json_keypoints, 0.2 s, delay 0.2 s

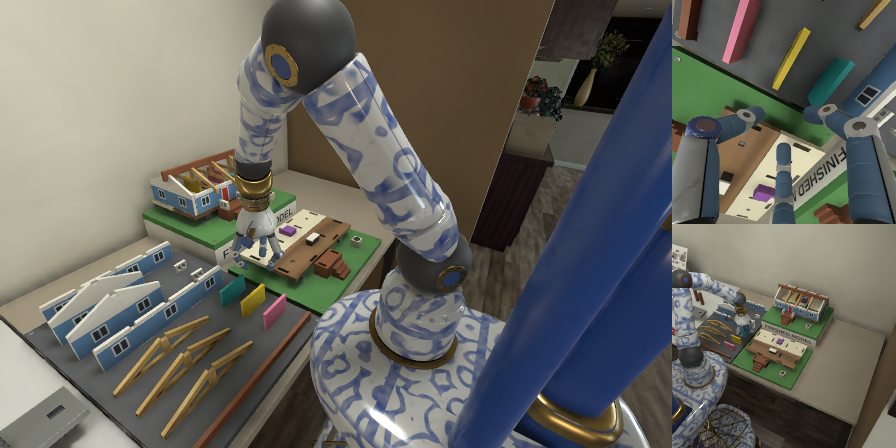R 442 -21 98, 1 0 -100, 100 0 1, 48, tips 0 -32 147, 27 16 146, -28 16 147. Base. Camera 27 415 558, 38 -77 -51, -88 -48 7
{"arm": {"points": [440.0, -20.2, 217.7, 407.8, -20.6, 97.2, 475.4, -20.8, 98.2], "thumb": [0.0, -31.8, 146.9], "index": [27.4, 15.9, 146.5], "middle": [-27.8, 15.7, 146.9]}, "base": [0.0, 0.0, 0.000]}

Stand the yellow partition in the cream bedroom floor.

{"arm": {"points": [423.4, 35.9, 196.3, 389.9, 35.6, 76.3, 457.4, 35.5, 76.4], "index": [27.7, 15.8, 146.4], "middle": [-27.7, 15.6, 147.0]}}
